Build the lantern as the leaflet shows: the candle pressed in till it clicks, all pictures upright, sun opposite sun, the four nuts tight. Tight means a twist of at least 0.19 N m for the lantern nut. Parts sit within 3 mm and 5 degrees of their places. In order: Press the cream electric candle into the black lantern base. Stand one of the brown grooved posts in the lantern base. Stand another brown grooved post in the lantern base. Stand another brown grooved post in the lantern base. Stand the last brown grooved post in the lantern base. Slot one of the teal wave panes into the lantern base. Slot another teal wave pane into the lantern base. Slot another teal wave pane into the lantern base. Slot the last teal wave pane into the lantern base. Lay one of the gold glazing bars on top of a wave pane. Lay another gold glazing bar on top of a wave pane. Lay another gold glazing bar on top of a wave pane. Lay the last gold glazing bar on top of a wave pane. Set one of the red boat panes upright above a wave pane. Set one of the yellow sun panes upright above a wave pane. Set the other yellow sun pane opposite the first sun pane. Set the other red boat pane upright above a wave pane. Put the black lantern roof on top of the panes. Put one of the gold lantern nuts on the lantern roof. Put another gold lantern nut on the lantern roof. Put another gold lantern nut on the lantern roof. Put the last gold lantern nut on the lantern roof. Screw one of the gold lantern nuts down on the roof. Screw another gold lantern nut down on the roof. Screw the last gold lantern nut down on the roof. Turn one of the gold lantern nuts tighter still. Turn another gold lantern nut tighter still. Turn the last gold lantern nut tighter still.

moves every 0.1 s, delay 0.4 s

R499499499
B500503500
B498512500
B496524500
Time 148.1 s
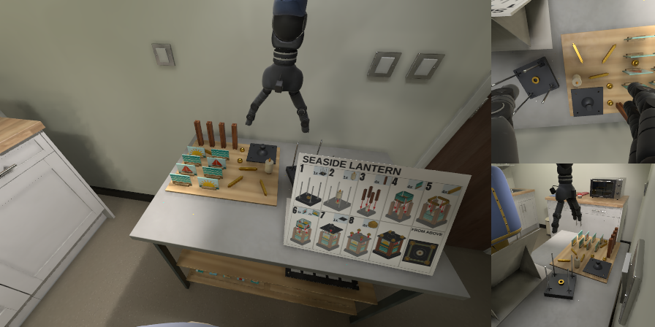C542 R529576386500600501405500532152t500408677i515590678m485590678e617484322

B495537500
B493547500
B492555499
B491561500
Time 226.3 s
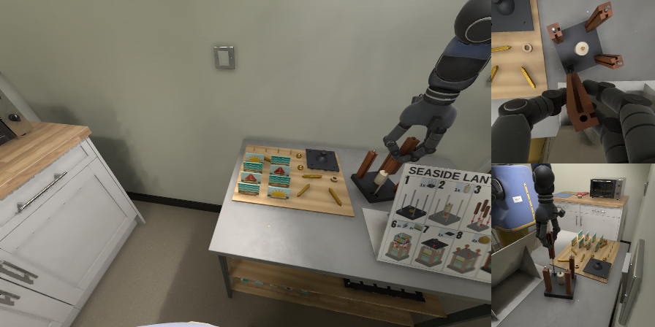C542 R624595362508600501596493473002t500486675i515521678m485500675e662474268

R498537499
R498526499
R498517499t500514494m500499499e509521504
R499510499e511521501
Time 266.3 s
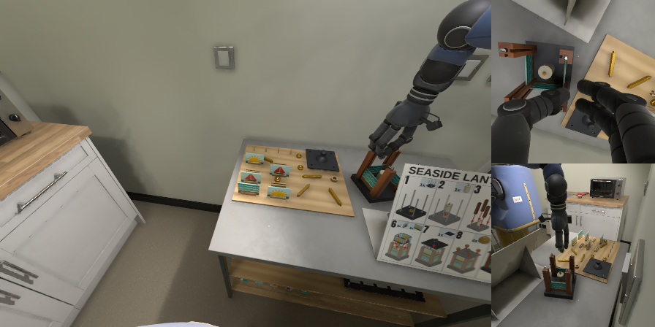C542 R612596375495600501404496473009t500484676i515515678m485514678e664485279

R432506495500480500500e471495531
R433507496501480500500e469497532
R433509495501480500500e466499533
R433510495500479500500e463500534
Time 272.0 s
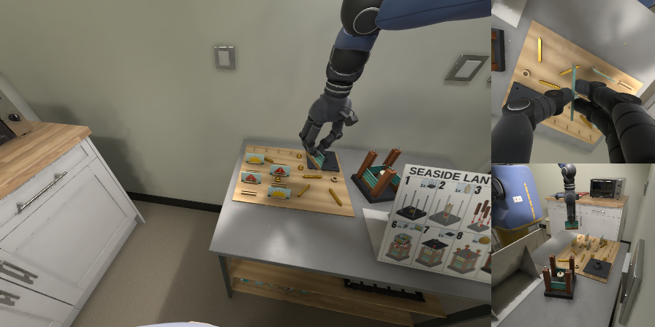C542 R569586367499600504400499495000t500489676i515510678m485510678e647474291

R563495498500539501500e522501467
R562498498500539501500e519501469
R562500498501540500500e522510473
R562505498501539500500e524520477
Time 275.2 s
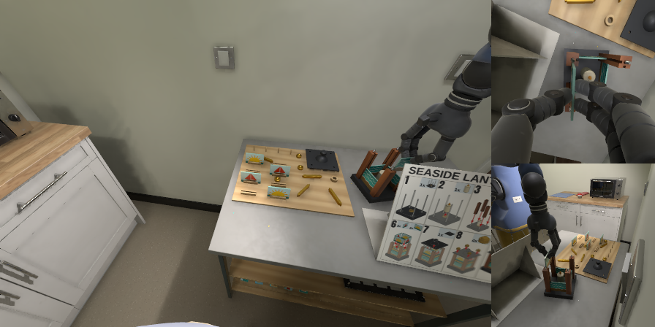C542 R637597366499600506488494599000t500489676i515510678m485510678e676489260

R499536498505500501500
R499536498505500501500e518537493
R498534498506500501500e518539492
R499527498
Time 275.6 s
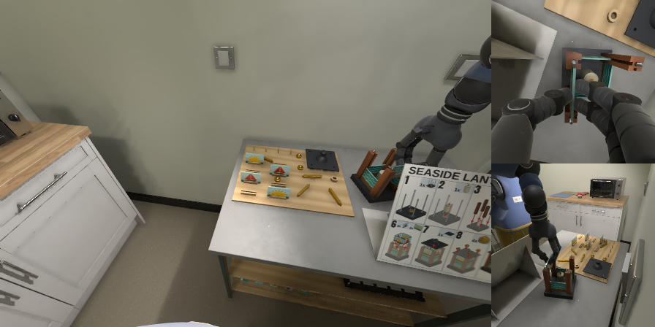C542 R637608366499599510488490599000t500489676i515510678m485510678e679495260

R498519498503500500500
R498512499
R498508499
Rt500512495m500490495
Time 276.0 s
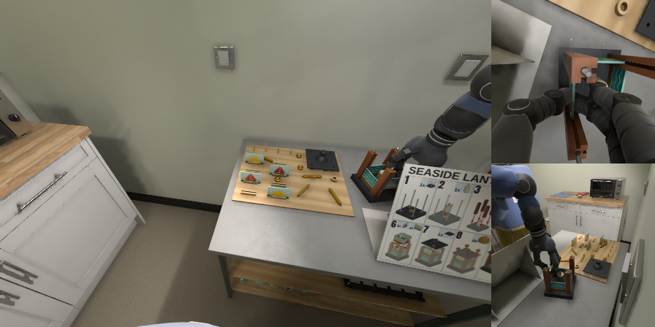C542 R637623365498599516488483598000t500489676i515510678m485510678e684508258

hold
hold
Rt500509497i500491497m500492497
Rt500503499i500497499m500497499
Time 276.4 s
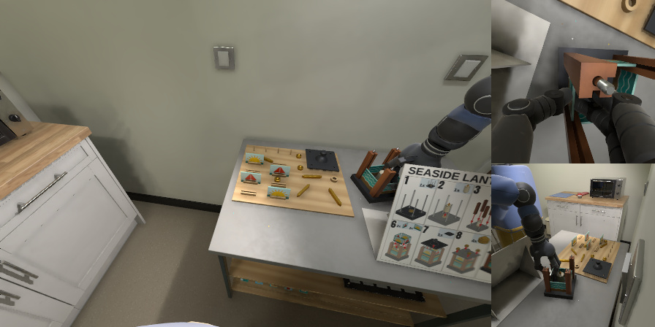C542 R637627365498598517488483598000t500489676i515510678m485510678e685511258

Rt500499500i500501500m500501500
R499499500t500498500i500502500m500502500
Rt500497500i500503500m500503500
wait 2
Rt500499500i500502500
R499497499t500499500
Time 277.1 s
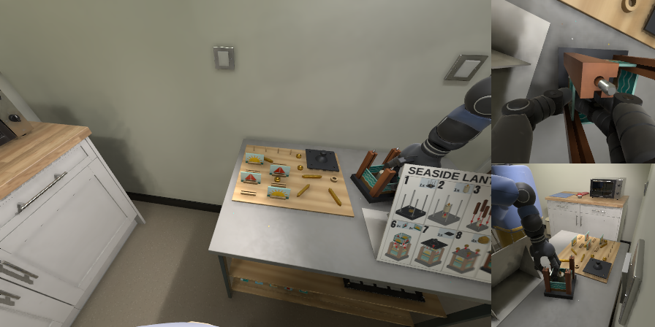C542 R637627365498598517488482598004t500486677i515512679m485513678e685511258

R499492499t500499500
R499485499
R499473500498500500500
R499462500496500500500e492481503
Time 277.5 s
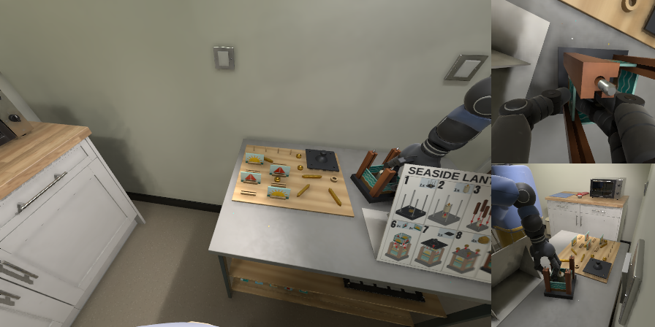C542 R637627365498598517488482598007t500485677i515514679m485514678e685511258

R499451502493500499500e486471509
R498445502492500498500e482468514
R494448502493499499500e482471513
R487457501495497499500e484476512
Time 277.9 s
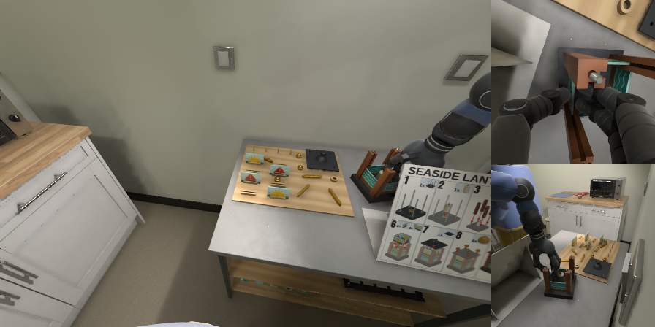C542 R637619365498599516488484598008t500484677i515515679m485514678e684506257

R471470502497493499500e483480517
R454481504498490499500e477474522
R441494505498487499500e471472528
R436502505499485499500e472480532
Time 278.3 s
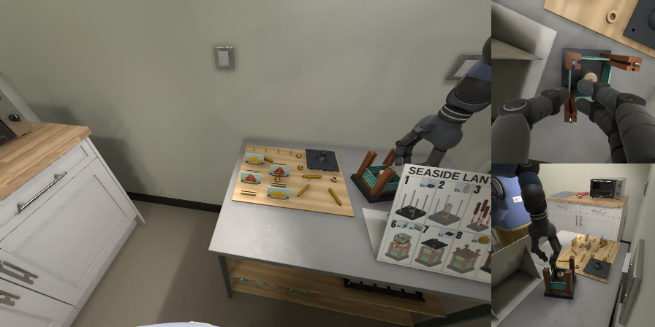C542 R635597366499600507486493599008t500484677i515515679m485514678e677493261

R435511504499485499500e476493536
R437516504499485500500e477500538
R439521504499486500500e476504540
R440524504499486500500e475507541
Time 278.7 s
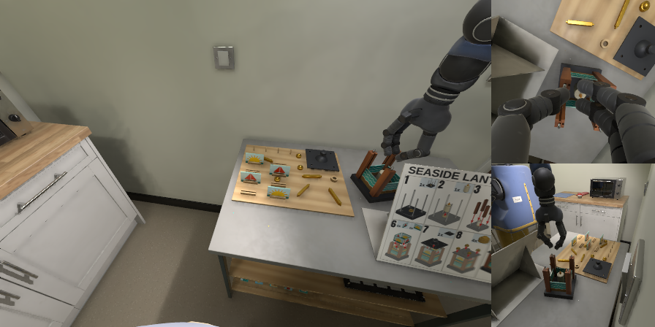C542 R617593368500600504471496596008t500484677i515515679m485514678e666482272

R441529504499486500500e474511542
R443533504500487501500e473515542
R448539503500488501500e475519541
R455543503500490501500e478526539
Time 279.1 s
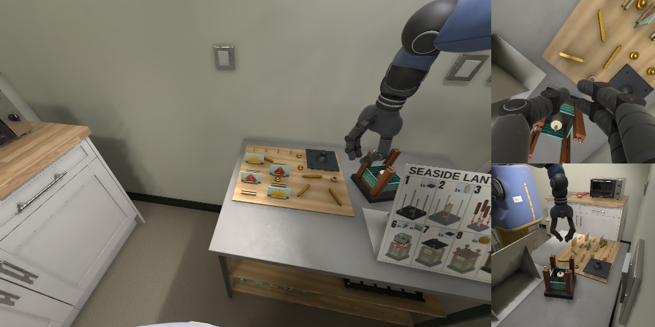C542 R591601370501600503452498588008t500484677i515515679m485514678e655482289

R466543502500492501500e487535534
R478539501500495501500e494535526
R489529500
R495519499501499500500
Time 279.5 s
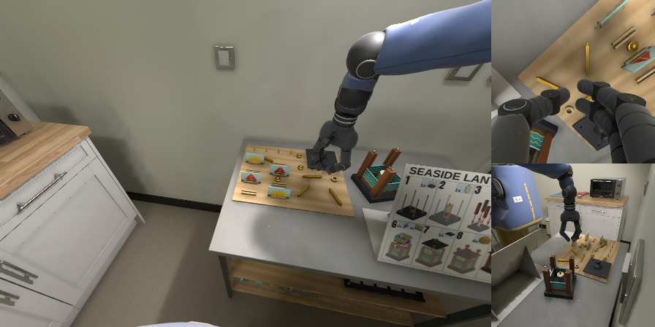C542 R569616371501600501436500577008t500484677i515515679m485514678e643489307

R498507499
R499501499
hold
hold
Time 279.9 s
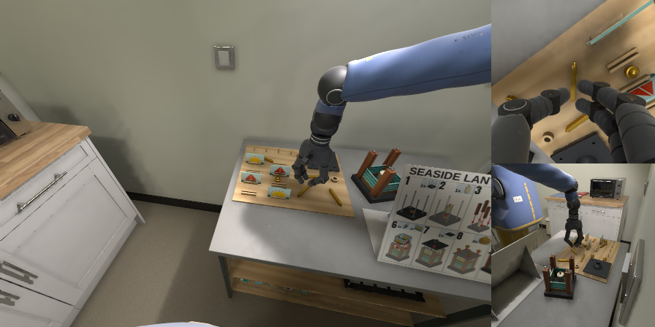C542 R561631372500600501432500573008t500484677i515515679m485514678e640499315

R499503500t500496500i500504499m500504500
R499508500
R499514499m500504500
R499518499
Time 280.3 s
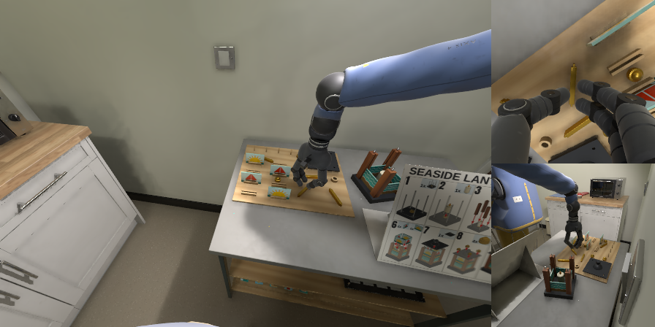C542 R561632372501600501431499573008t500484677i515515679m485514678e641499315

R499516499t500499500
R499510499
R498503499
hold
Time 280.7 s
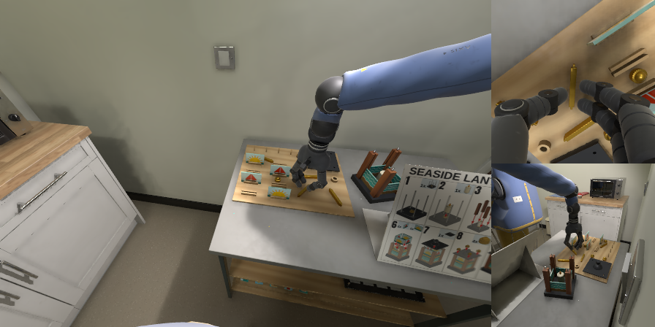C542 R561637372501600501431500573016t500480677i515519678m485518678e641503317

hold
R499500500
hold
hold
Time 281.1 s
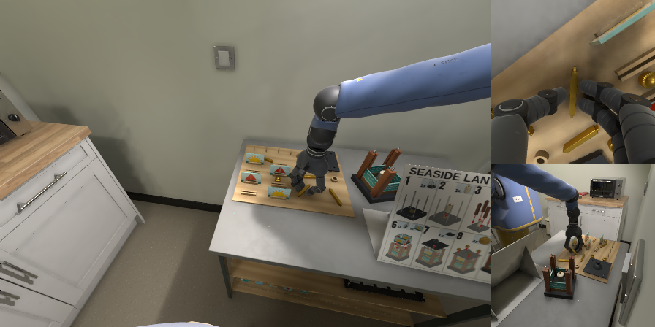C542 R561641372501600501431499573017t500480677i515519678m485519678e641505318

Rt500505500i500496500m500495500
hold
Rt500505500i500496500m500495500
Rt500505500i500496500m500495500
Rt500505500i500496500m500495500
Rt500500499i500499501m500500499
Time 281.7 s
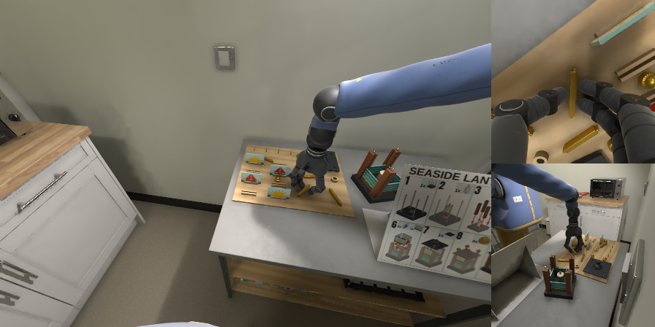C542 R561641372501600501431500573010t500483677i515516678m485515678e641505318

Rt500507496i500496498m500495497
Rt500514493i500490495m500489495
Rt500520491i500486494m500485494
Rt500518492
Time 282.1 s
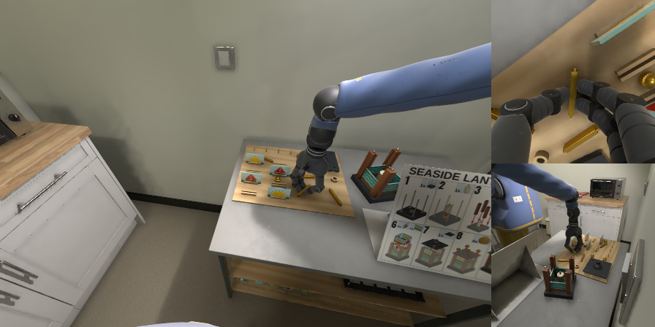C542 R561641372501600501431500573007t500484677i515514678m485514679e641505318

R499496499e501497498
R499490499500501500500e501494496
R502481500500500500500e504490492
R507471501500498500500e508485487
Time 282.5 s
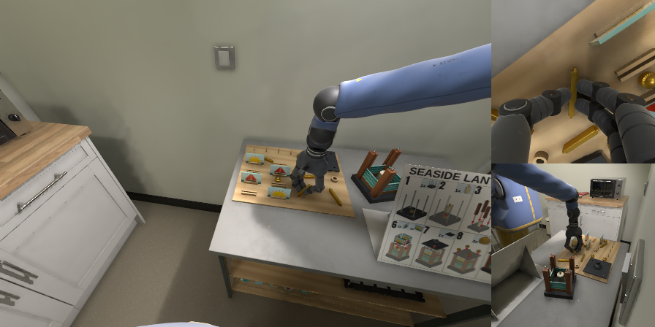C542 R561641372501600501431499573004t500486676i515513677m485513678e641505318

R516463501500495501500e512479480
R528457502500491501500e517476472
R539456503499487500500e521476467
R545458504499485500500e522479465
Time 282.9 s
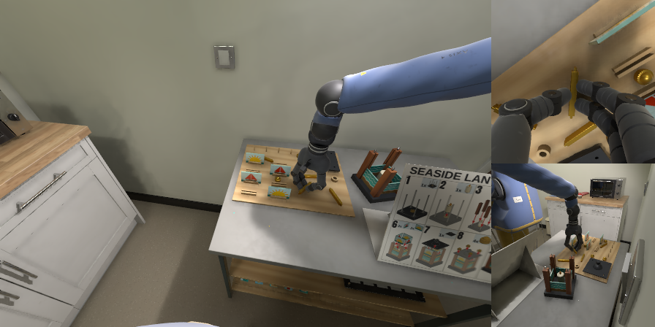C542 R563634372500600502431499572004t500486676i515513677m485513678e642500314

R549461504500484501500e521481464
R551464504500484501500
R552466504500483500500
R553469504500483500500e514487471
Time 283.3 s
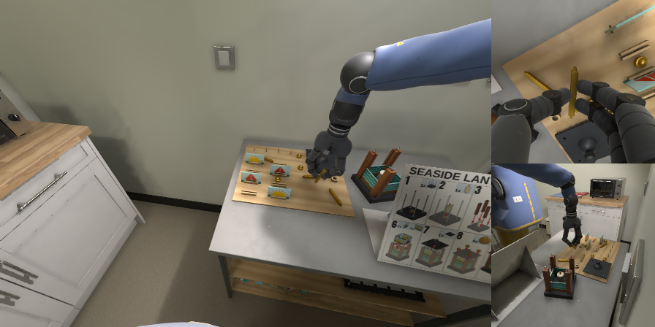C542 R580615374499600501418498557004t500486676i515513677m485513678e650490301

R555471505500482500500e511487473
R556473505500482500500e510490475
R557476504500481500500e509493478
R559480504501481500500e508494481
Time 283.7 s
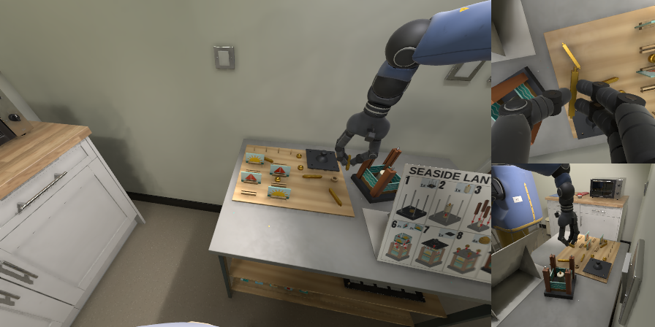C542 R600603375497600501408497538004t500486676i515513677m485513678e658483286

R558487504501481499500e507497486
R557495504501482499500e511509492
R548506504500484499500e514520498
R535518502500488499500
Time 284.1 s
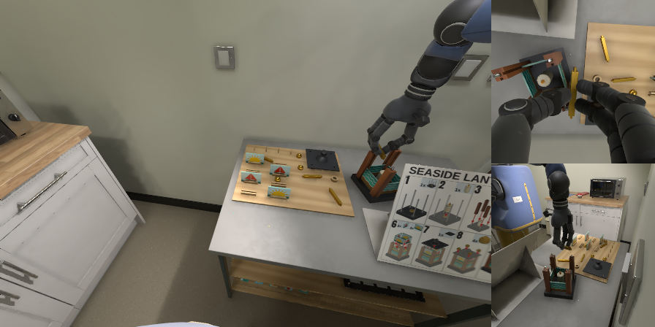C542 R624593377495600501401495512004t500486676i515513677m485513678e662479275

R520522501501493499500
R507518500501497499500
R501510499t500517493i500486494
hold
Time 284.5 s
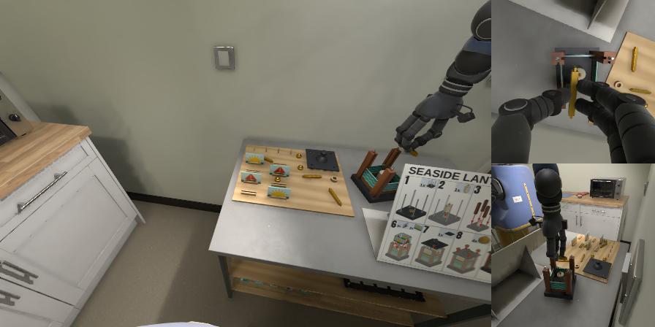C542 R645595379495600500401495489004t500486676i515513677m485513678e667484272

R499500499
hold
hold
R498502500503499500500
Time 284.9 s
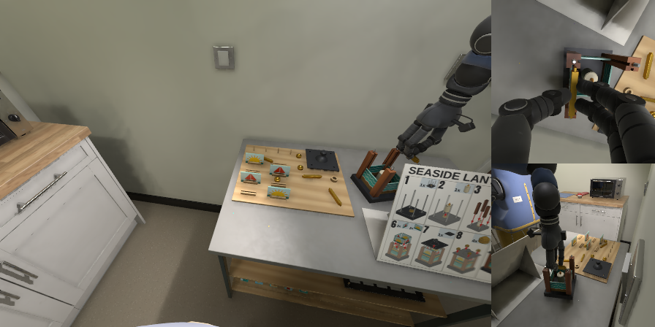C542 R647601379495600501401495486004t500486676i515513677m485513678e669487272

R498504501505498501500e513516491
R499504500504499501500e514519492
R499502500e510516497
R497500500501500500500
R496499499
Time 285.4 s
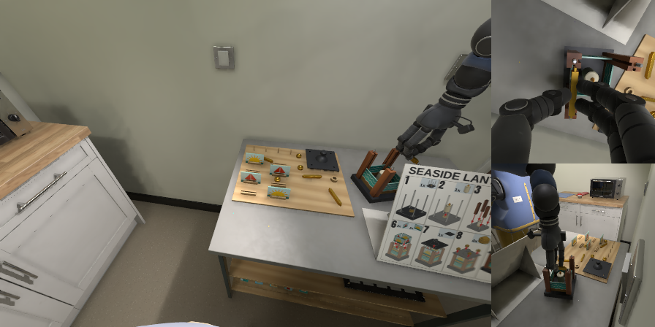C542 R648602379495600504401496485004t500486676i515513677m485513678e671490270

R498498499
R500498499
R502499500
R502499499
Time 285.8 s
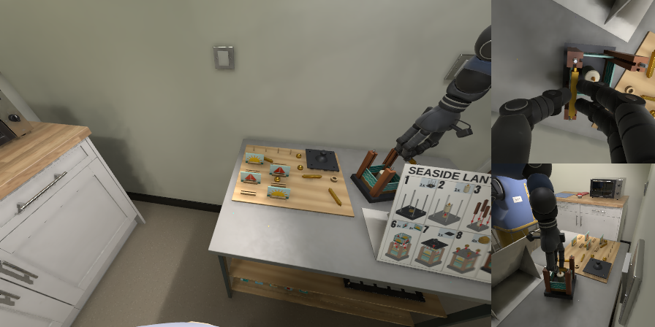C542 R647604379494600506401495484004t500486676i515513677m485513678e674493269

R500499498
R497499496
R497500497499500500500
R498500499497500500500
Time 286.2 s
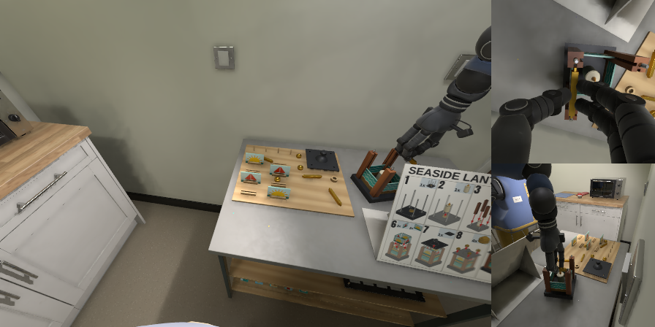C542 R648604379494600506401495484004t500486676i515513677m485513678e674494269

R497500500
R496499500499500499500
R498498499
R500498499
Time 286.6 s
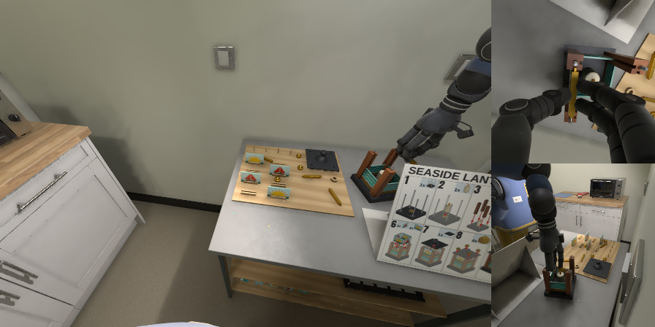C542 R648604379494600504401495484004t500486676i515513677m485513678e673494270

R501499500
R501499500499500500500
R499499501498500500500
R497500501497500499500
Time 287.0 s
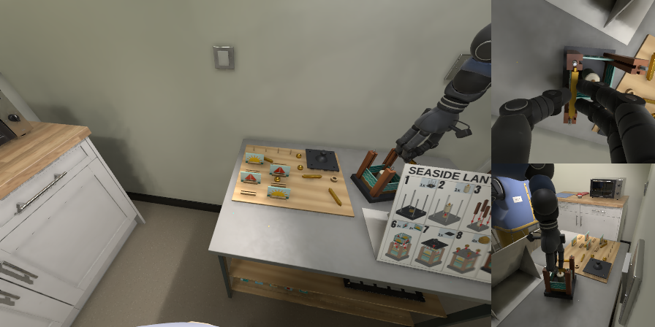C542 R647604379495600503401495485004t500486676i515513677m485513678e673493271

hold
hold
hold
R499504499
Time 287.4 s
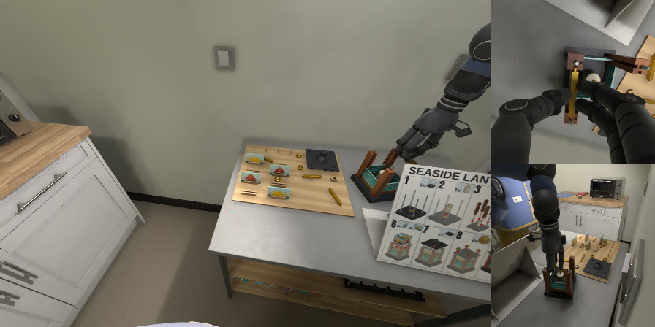C542 R648605379495600501401495485004t500486676i515513677m485513678e671493273

R498512500
R498523500
R499529499t500516493i500485493m500485494e505517506
R499528499e504515505
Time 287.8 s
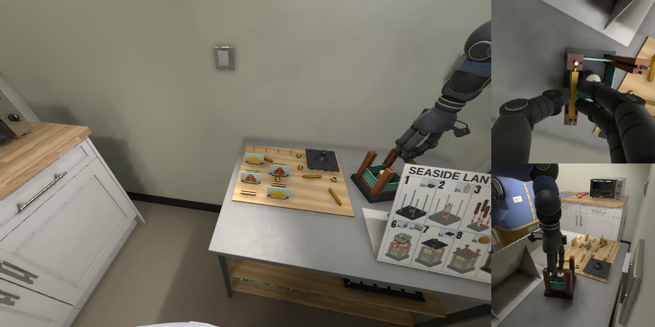C542 R648606379495600500401495485004t500486676i515513677m485513678e671493274

R499522499
R498514499
R498508499e506515501
R499503499
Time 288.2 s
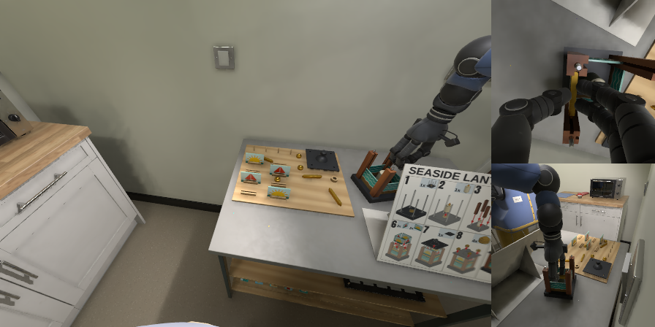C542 R648617379495600500401495485004t500486676i515513677m485513678e672499276

hold
hold
hold
Rt500508497i500492497m500492497
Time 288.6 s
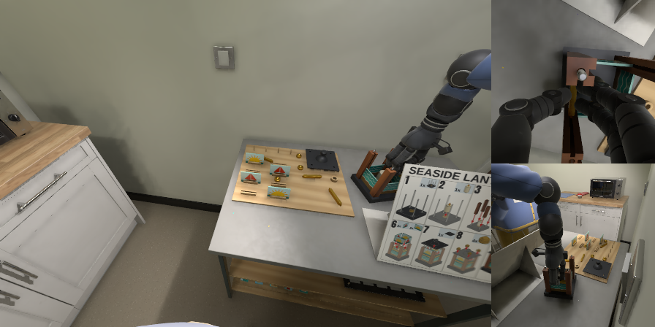C542 R648622379495600500401495485004t500486676i515513677m485513678e674503277

Rt500501500i500499500m500499500
Rt500499500i500502500m500501500
Rt500498500i500503500m500503500
Rt500497500i500503500m500503500
R498499499i500502500
